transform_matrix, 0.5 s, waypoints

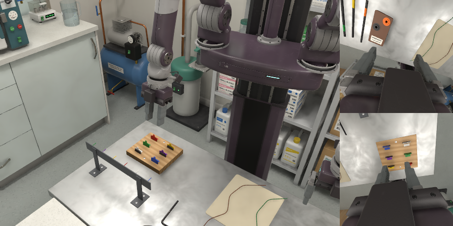R 408 -244 164, 16 -2 -99, -18 -98 -1, 40. L 495 312 145, 0 0 -100, 0 -100 0, 94. Base. Camera 1103 186 781, -71 -38 -59, -47 88 0
right matrix: 0.970 -0.179 0.163 0.408 -0.178 -0.984 -0.021 -0.244 0.164 -0.009 -0.986 0.164; gripper: 0.040
left matrix: 1.000 0.000 -0.001 0.495 0.000 -1.000 -0.001 0.312 -0.001 0.001 -1.000 0.145; gripper: 0.094
base: 0.000 0.000 0.000

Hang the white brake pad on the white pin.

right matrix: 0.968 -0.188 0.165 0.440 -0.183 -0.982 -0.044 -0.295 0.171 0.012 -0.985 0.066
left matrix: 1.000 0.000 -0.001 0.495 0.000 -1.000 0.000 0.312 -0.001 0.000 -1.000 0.145
base: 0.000 0.000 0.001
